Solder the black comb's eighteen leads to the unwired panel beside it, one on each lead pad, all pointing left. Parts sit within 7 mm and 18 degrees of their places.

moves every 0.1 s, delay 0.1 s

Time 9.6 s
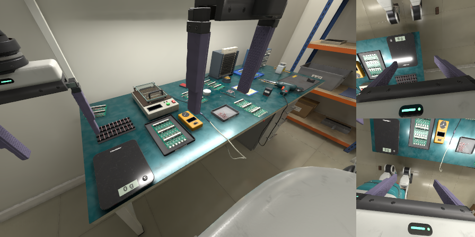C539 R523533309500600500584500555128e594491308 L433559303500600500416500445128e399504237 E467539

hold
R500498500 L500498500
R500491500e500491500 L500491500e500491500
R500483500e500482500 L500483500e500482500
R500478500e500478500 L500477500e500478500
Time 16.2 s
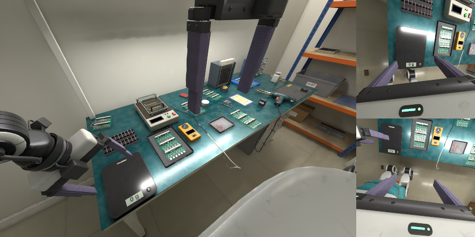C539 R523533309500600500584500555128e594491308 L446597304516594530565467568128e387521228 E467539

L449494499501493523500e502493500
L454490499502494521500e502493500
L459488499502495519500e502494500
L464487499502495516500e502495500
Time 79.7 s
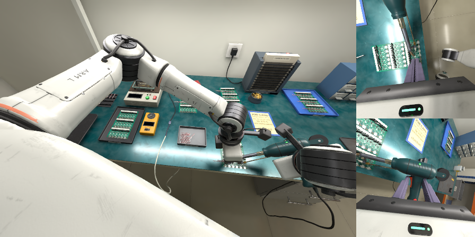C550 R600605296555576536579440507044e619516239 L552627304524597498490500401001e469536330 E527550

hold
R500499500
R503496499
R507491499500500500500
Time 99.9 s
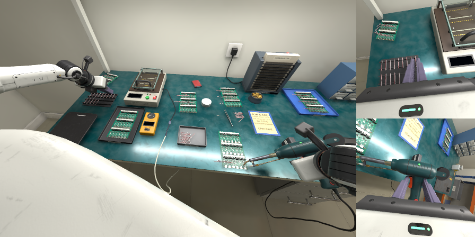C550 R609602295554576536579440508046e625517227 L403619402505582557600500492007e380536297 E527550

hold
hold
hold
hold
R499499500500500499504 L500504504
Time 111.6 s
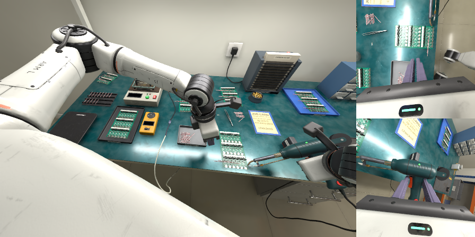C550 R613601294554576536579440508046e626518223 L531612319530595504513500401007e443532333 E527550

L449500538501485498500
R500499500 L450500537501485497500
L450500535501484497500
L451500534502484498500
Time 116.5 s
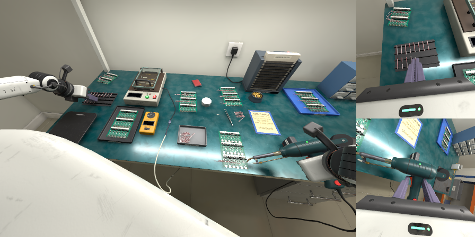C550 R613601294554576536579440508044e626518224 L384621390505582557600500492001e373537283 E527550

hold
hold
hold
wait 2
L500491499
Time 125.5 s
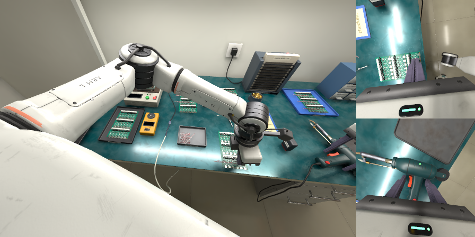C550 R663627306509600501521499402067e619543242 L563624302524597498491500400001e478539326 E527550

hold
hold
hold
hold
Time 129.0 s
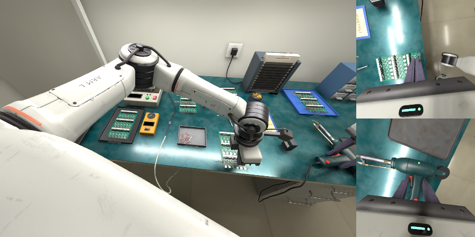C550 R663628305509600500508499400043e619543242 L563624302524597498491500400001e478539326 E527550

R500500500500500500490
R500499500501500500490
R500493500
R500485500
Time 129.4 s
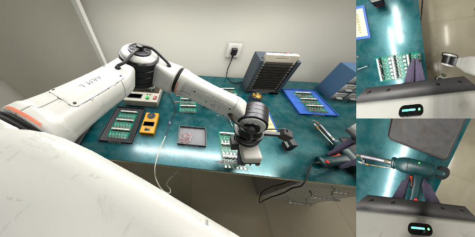C550 R662627305509600501509500400043e619543242 L563624302524597498491500400001e478539326 E527550

R500475501
R500468501e503480498
R500465500
R500466500
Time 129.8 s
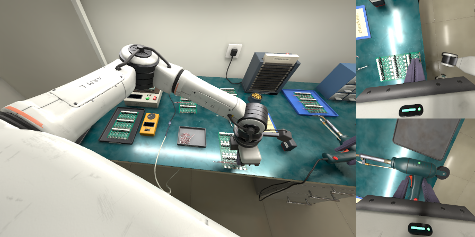C550 R663618305509600501509500400043e621539240 L563626302524597498491500400001e478540326 E527550

R500473500
R500478501
R500488500
hold
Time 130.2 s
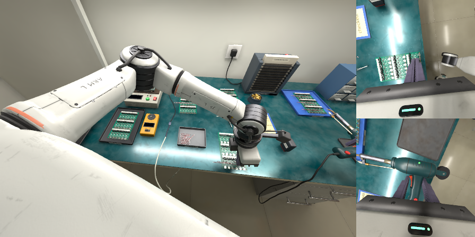C550 R663607305509600501509500400043e622533239 L563626302524597498491500400001e478540326 E527550

R500499500
hold
hold
hold
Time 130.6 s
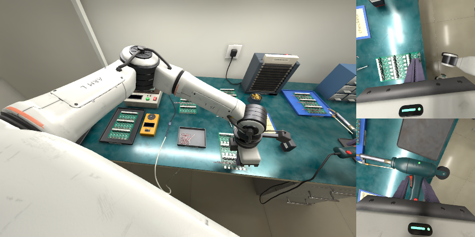C550 R663607305508600501509500400043e622533239 L563626302524597498491500400001e478540326 E527550

hold
hold
R500490500499496497500e500499498 L500500500
R501480500498491495500
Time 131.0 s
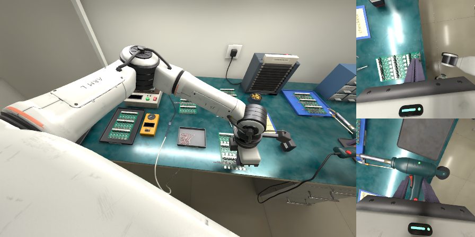C550 R663606305509600501509500400043e622532239 L563626302524597498491500400001e478540326 E527550

R499474499497487494500
R495473498497484493500
R489479496497483493500
R484484495497484493500
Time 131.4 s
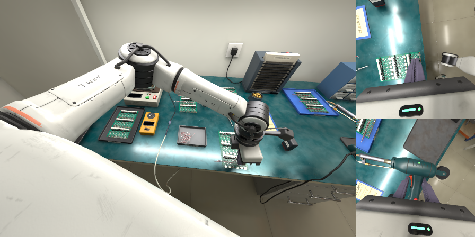C550 R661594305519598500530494405043e623526235 L563623302524597498491500400001e478539326 E527550

R480489495497484493500
R479493495497484493500
R479496495497484494500
R479497496497484494500
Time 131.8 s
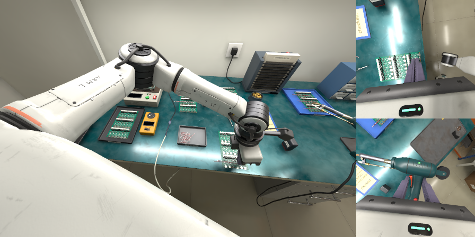C550 R653590303530595502552485416043e626522227 L563624302524597498491500400001e478539326 E527550

R480498496497484493500
R480498496497484493500
R480499496496484493500
R480499496497484493500
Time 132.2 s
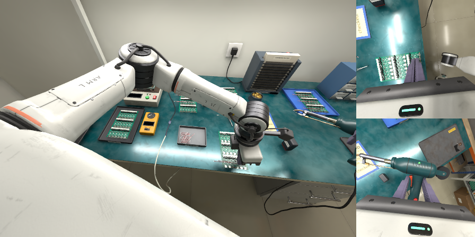C550 R644589301539592506569475432043e627521223 L563624302524597498491500400001e478539326 E527550

R479498497497484493500
R479498496497484493500
R479499496497484493500
R479499496497484493500
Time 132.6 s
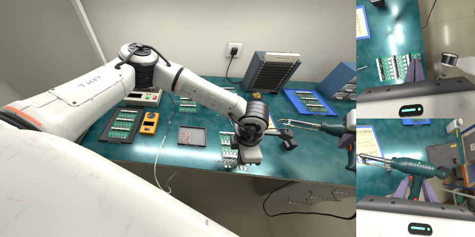C550 R635589299547587513580464452043e627520220 L563624302524597498491500400001e478539326 E527550

R478498496497484493500
R478498496497484493500e499494500
R477499496497484493500
R476501497497483493500
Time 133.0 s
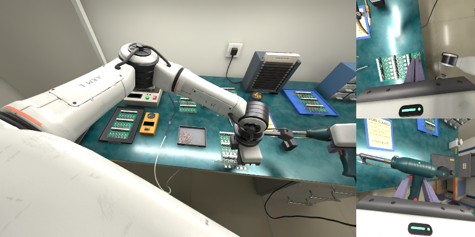C550 R625589298552582522585453475043e627519219 L563624302524597498491500400001e478539326 E527550

R476505497496484493500
R477508497497484493500
R481516497497484493500
R487522498498486494500
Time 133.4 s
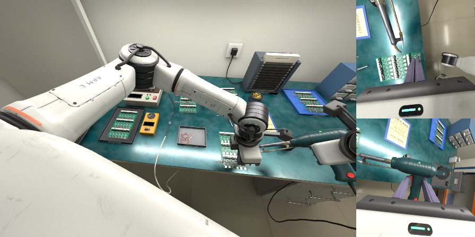C550 R615592296555577532582443499043e627519221 L563624302524597498491500400001e478539326 E527550

R494523499499492497500
R498519500
R499510500
R500502500
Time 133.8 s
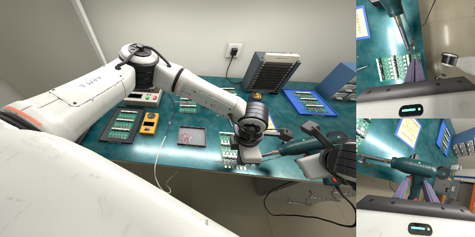C550 R613601296554576536579440508043e627523223 L563624302524597498491500400001e478539326 E527550

hold
hold
hold
hold
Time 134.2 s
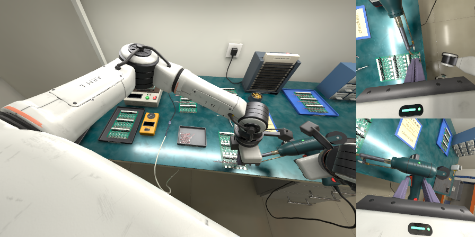C550 R613602296554576536579440508043e627523223 L563624302524597498491500400001e478539326 E527550

hold
hold
R508499502
R517499504500501500500
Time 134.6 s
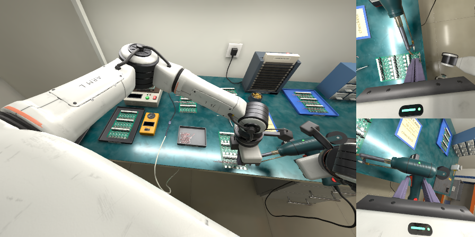C550 R613602296554576536579440508043e627523223 L563624302524597498491500400001e478539326 E527550

R523500504501506503500
R525500504502512506500
R524500504503515507500
R522499504503516507500
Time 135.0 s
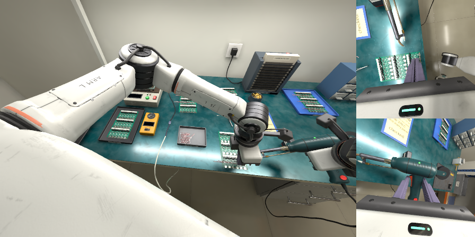C550 R623602298553579531583445497043e628524220 L563624302524597498491500400001e478539326 E527550

R521499503503516507500
R520500503503516507500
R519501503503516507500
R518500504503516507500
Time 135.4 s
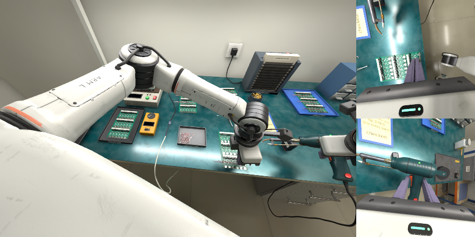C550 R633602299550584521585455473043e628524220 L563624302524597498491500400001e478539326 E527550

R518499503503515507500
R518499503503515507500
R518500503503516506500
R517500503503516506500e498499507
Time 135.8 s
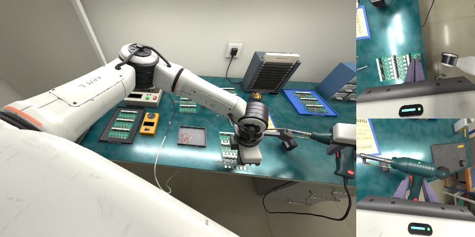C550 R641603301544589512581466451043e628525221 L563624302524597498491500400001e478539326 E527550

R516499503503516507500e498498506
R517499504503515507500
R517500504503515507500
R517500503503516507500
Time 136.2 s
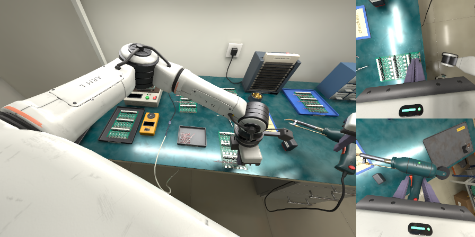C550 R648603302536593506570477432043e627525224 L563624302524597498491500400001e478539326 E527550

R517501503503516507500
R517503504503516507500
R517505504503516507500
R515508504503515506500
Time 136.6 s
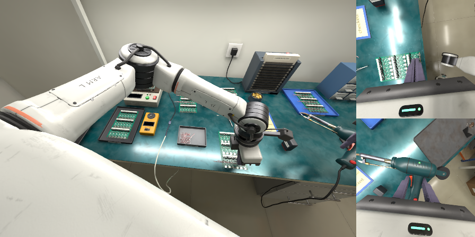C550 R656604304526597502552488416043e626528229 L563624302524597498491500400001e478539326 E527550

R514513503503515506500
R512516503502516507500
R508520503502516507500
R505523502503515506500
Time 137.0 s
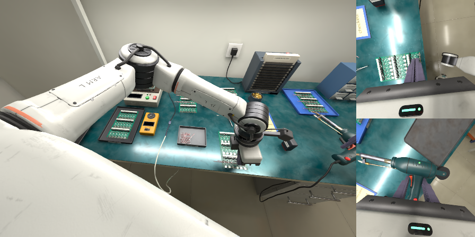C550 R662611305514599500531495405043e623533236 L563624302524597498491500400001e478539326 E527550

R503528501502510504500
R501531500501505502500
R499526500
R500517500500501499500
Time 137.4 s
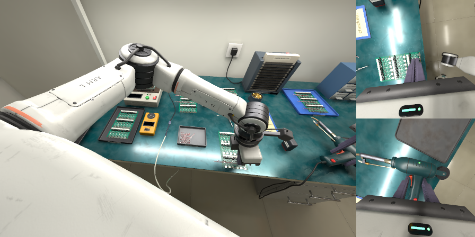C550 R662624305508600500518499402043e620540241 L563624302524597498491500400001e478539326 E527550

R501508500
hold
R500499500
hold
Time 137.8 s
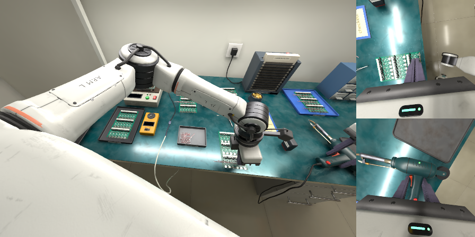C550 R662627306509600500518499402043e619543242 L563624302524597498491500400001e478539326 E527550

hold
hold
R500500500500500500525
hold
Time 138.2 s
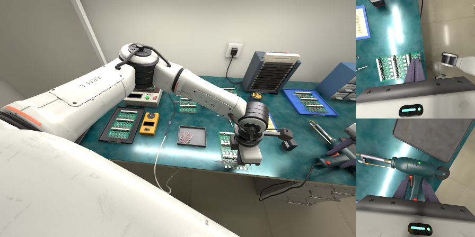C550 R662627306509600500518499402043e619543242 L563624302524597498491500400001e478539326 E527550

hold
hold
hold
hold
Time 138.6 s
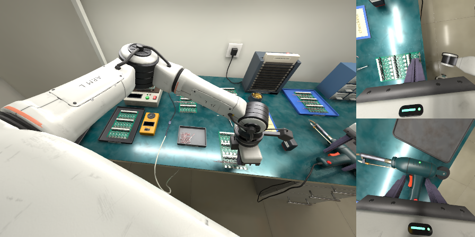C550 R662627306509600500518499402068e619543242 L563624302524597498491500400001e478539326 E527550

hold
hold
hold
hold
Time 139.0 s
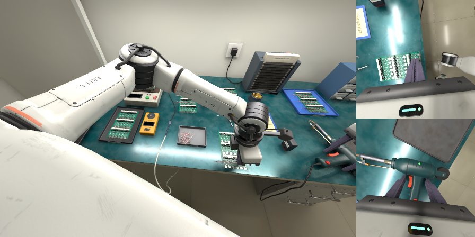C550 R662627306509600500518499402068e619543242 L563624302524597498491500400001e478539326 E527550

hold
hold
R500498500
R500492500
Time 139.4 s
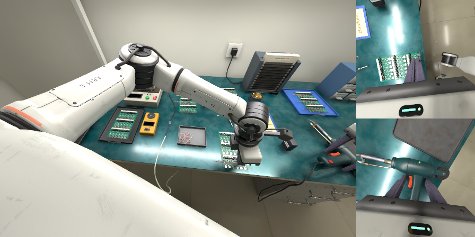C550 R662627306509600500518499402068e619543242 L563624302524597498491500400001e478539326 E527550

R499484500
R498476500500502500500
R497473500500503500500
R498476500501505501500
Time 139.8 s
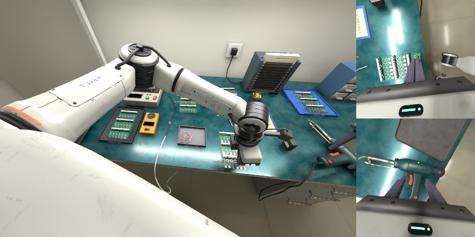C550 R662619306509600500516499401068e621540241 L563624302524597498491500400001e478539326 E527550

R498482499501506501500
R499490500
hold
hold
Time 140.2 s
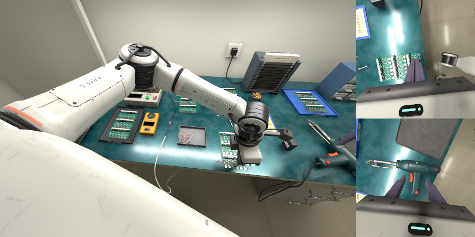C550 R661613306509600501510500401068e622535238 L563624302524597498491500400001e478539326 E527550

hold
hold
hold
hold
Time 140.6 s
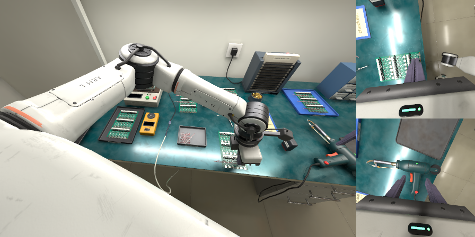C550 R661613306508600501510500401068e622536239 L563624302524597498491500400001e478539326 E527550

hold
hold
hold
hold
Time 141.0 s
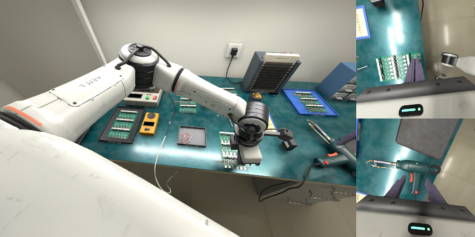C550 R661613306508600501510500401068e622536239 L563624302524597498491500400001e478539326 E527550

hold
hold
R498508499
R497517498
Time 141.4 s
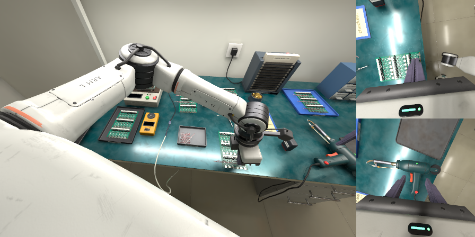C550 R661613306509600501510500401068e622536239 L563624302524597498491500400001e478539326 E527550

R498524498
R500527499500501500500
R501524500
R502518500
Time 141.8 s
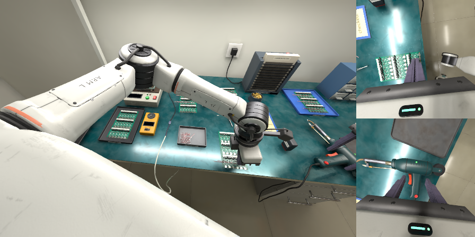C550 R661624305508600500510500400068e621540239 L563624302524597498491500400001e478539326 E527550

R501510501
hold
hold
R500499499500500499460
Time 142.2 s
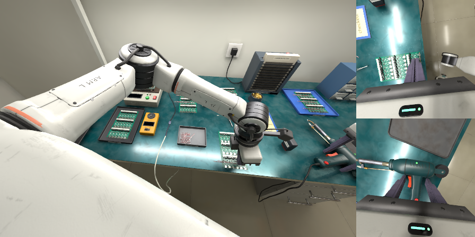C550 R661628305508600501510500400068e620543241 L563624302524597498491500400001e478539326 E527550

R500499499500500499460
R500500500500500500460
hold
hold
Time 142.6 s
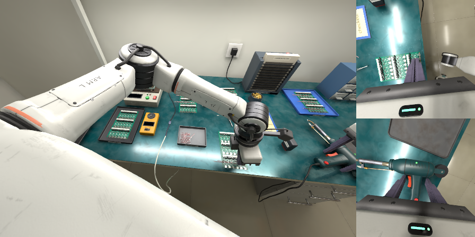C550 R661627305509600501510500400059e621543240 L563624302524597498491500400001e478539326 E527550

R500500499500500500460
R500500500500500500490
R500500500500500500490
R500499500500500500490
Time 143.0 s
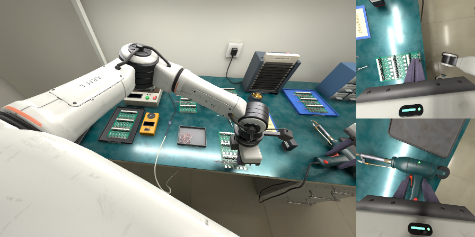C550 R661627305509600500510499400043e620543240 L563624302524597498491500400001e478539326 E527550

R500493500
R500485500
R501475501
R500468501
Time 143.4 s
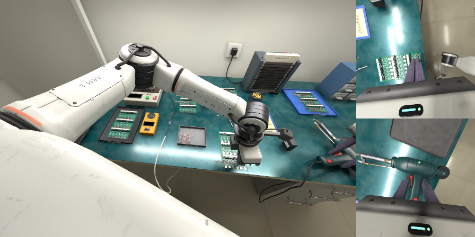C550 R661623305509600500510499400043e621541239 L563624302524597498491500400001e478539326 E527550

R500465500
R500466499
R500471500
R499478501
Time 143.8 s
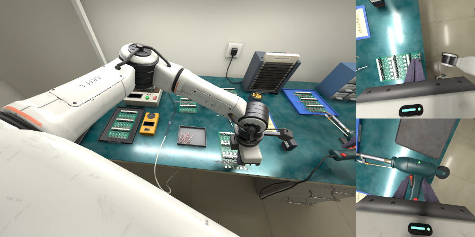C550 R661609305509600500510500400043e622535237 L563624302524597498491500400001e478539326 E527550

R499488501
R500496500
hold
hold
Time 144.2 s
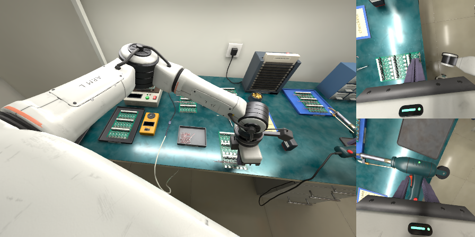C550 R661605305509600500510499400043e622532237 L563624302524597498491500400001e478539326 E527550

hold
hold
hold
hold
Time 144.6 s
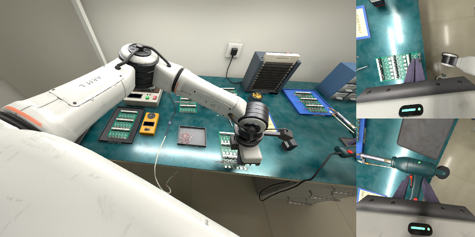C550 R661605305509600500510499400043e622532237 L563624302524597498491500400001e478539326 E527550

R500490500499495498500e500492499
R500481500499490495500e502485496 L500500500500500499500
R499475499498487494500e502483492
R496474497497485493500e504487490
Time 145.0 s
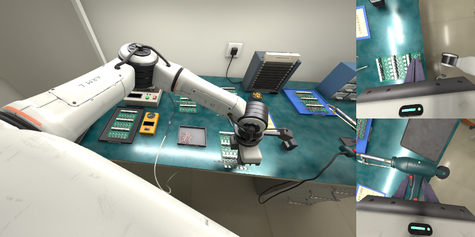C550 R661599305514599500520498402043e623528236 L563624302524597498491500400001e478539327 E527550

R490478497497484493500e504486486
R484485496497484493500e505490485
R481489495497484493500e505492485
R480492495497484493500
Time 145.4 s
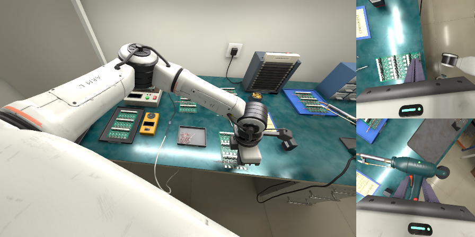C550 R656592303525597501542490410043e625524230 L563624302525597498491500400001e477539327 E527550

R480496495497484493500
R480497496497484493500
R480498495497484493500
R480498496497484493500
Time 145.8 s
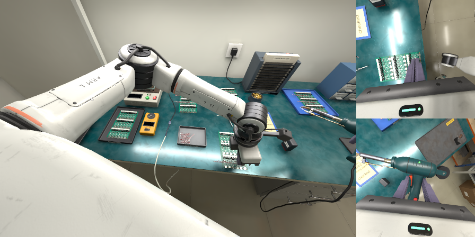C550 R647590301535594504562480424043e626521224 L563624302524597498491500400001e477539327 E527550

R481499496497484494500
R481499496497484494500
R480498496497484493500
R480498496497484493500
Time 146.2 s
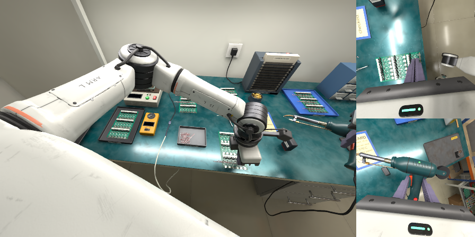C550 R638590300543590510576470442043e627520221 L563624302524597498491500400001e477539327 E527550

R480499497497484493500
R479499497497484493500
R479498496497484493500
R479498496497484493500e499493498
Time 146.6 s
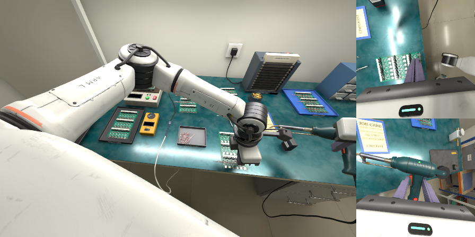C550 R629590298550585518584459464043e628520219 L563624302524597498491500400001e477539327 E527550

R478500496497484493500
R477501496497484493500
R476505496497484493500
R477509496497484493500
